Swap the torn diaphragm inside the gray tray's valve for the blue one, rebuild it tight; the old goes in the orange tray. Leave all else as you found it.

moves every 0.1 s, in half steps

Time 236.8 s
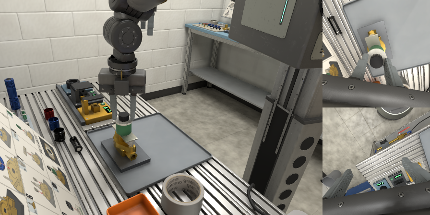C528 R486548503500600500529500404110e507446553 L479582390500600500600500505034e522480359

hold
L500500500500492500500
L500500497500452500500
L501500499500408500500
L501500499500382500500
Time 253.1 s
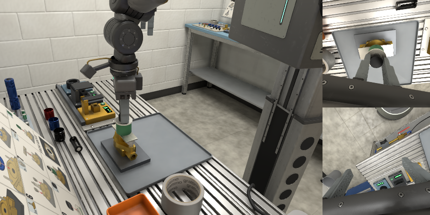C528 R487548503500600500529500404110e507446553 L479582390500600500487500599026e522481358

L499500501500632500500e499500504
L499500501500628500500e499504501
L499500501500630500500
L499500501500624500500e499496504
L499500501500598500500
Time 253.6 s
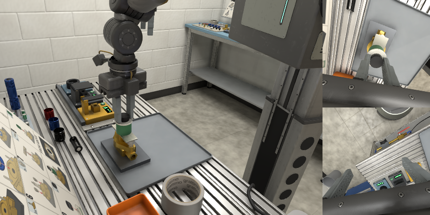C528 R487548503500600500529500404110e507446553 L479583390500600500582500557026e522480359

L499500501500566500500e500510494
L499500501500534500500
hold
hold
hold
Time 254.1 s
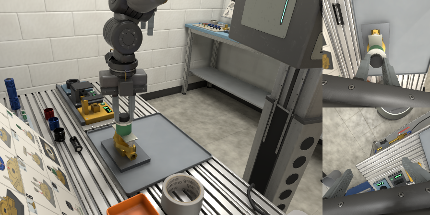C528 R487548503500600500529500404110e507446553 L479583390500600500596500530026e522481359

L499500501500510500500
L499500501500520500500
L499500501500518500500
hold
hold
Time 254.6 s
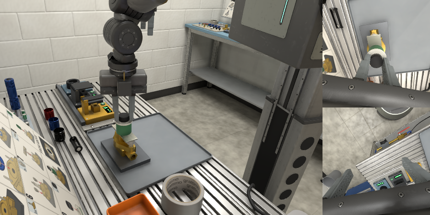C528 R487548503500600500529500404110e507446553 L479583390500600500598500521026e522481359

L499500501500502500513
hold
hold
hold
L501496499
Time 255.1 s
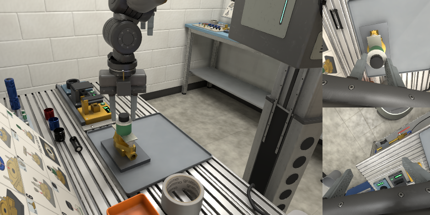C528 R486548504500600500529500404110e507446553 L479583390500600500598500520039e522481359

L501482499
L503464500
L508442499
L520428499500500500505
L544424493
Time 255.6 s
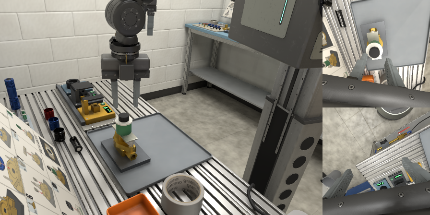C528 R486549504500600500529500404110e507446553 L481571390500600500598500520041e525473357

L569434492500500500509
L591460487
L596490489
L576516490
L545528494
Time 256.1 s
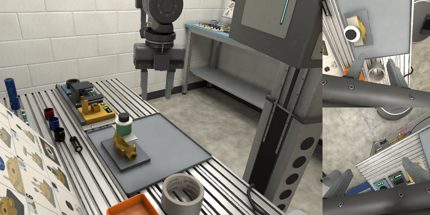C528 R487548503500600500529500404110e507446553 L499565388499600500598501520048e533465345

L518522497
hold
L500502500
L501500501
hold
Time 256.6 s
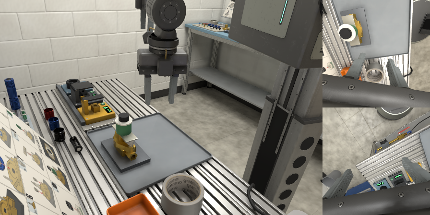C528 R487548504500600500529500404110e507446553 L502568388500600500598500520048e533467344

hold
hold
hold
hold
hold
